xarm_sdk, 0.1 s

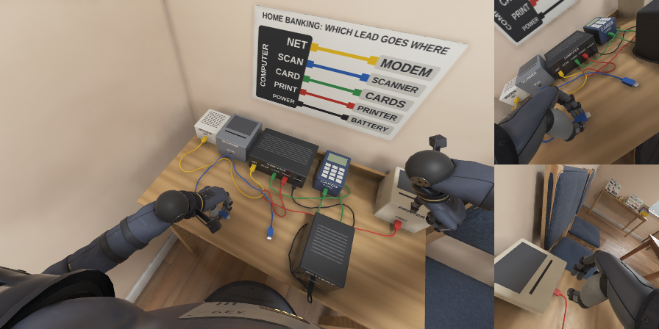R 411 -419 153, 15 -6 -99, -37 -93 0, 24, tips 15 27 124, 24 67 126, 6 66 125, -10 40 66, -21 39 60. L 372 125 54, -6 -13 -99, -91 41 0, 12, tips 15 -32 124, 24 -59 125, 6 -59 125, -10 -40 58, -22 -41 53. Base. Head 9 54. Camera 121 11 685, 58 9 -81, 15 -99 0
right.set_servo_cartesian([410.9, -419.4, 153.1, 179.9, -9.1, -21.6])
right.set_gripper_position(213)
right.move_thumb(14.7, 27.4, 124.0)
right.move_index(24.2, 66.9, 125.5)
right.move_middle(5.7, 66.0, 124.8)
right.move_ring(-9.6, 40.0, 65.7)
right.move_little(-21.2, 38.8, 59.8)
left.set_servo_cartesian([371.7, 125.5, 53.8, 179.9, -8.2, -113.9])
left.set_gripper_position(102)
left.move_thumb(15.1, -32.4, 124.3)
left.move_index(24.1, -59.0, 125.4)
left.move_middle(6.2, -58.9, 125.3)
left.move_ring(-9.8, -40.4, 58.1)
left.move_little(-21.5, -40.6, 52.6)
base.move(0.0, 0.0, 0.0)
head.move(8.6, 54.4)

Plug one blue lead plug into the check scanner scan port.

right.set_servo_cartesian([411.2, -419.4, 152.7, 179.9, -9.1, -21.6])
right.set_gripper_position(212)
right.move_thumb(14.5, 27.4, 124.0)
right.move_middle(5.7, 65.9, 124.9)
right.move_ring(-9.6, 40.0, 65.8)
right.move_little(-21.1, 38.8, 59.8)
left.set_servo_cartesian([416.7, 121.0, 63.2, 179.9, -8.2, -109.1])
left.set_gripper_position(0)
left.move_thumb(17.1, -52.1, 117.3)
left.move_index(22.4, -49.3, 121.5)
left.move_middle(5.8, -49.4, 120.8)
left.move_ring(-9.8, -41.0, 56.9)
left.move_little(-21.5, -41.5, 51.0)
head.move(8.5, 54.4)
